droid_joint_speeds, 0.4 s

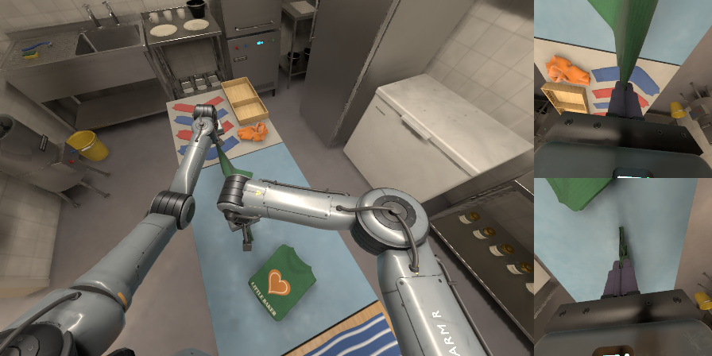R joints 87 -12 -104 84 -74 -6 147, 372 148 267, 7 6 -100, -64 77 0, 5. L joints 48 12 1 49 13 -83 18, 708 429 268, 22 18 -96, -64 77 0, 5. Torso joints 622. Base. Head 17 60. Camera 223 20 918, 48 15 -87, 30 -95 0

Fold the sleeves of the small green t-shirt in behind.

[0.00, 0.00, 0.00, 0.00, 0.00, 0.00, 0.00, 1.00, 0.00, 0.00, 0.00, 0.00, 0.00, 0.00, 0.00, 1.00, 0.000, 0.000, 0.000, 0.000, 0.00, 0.00]
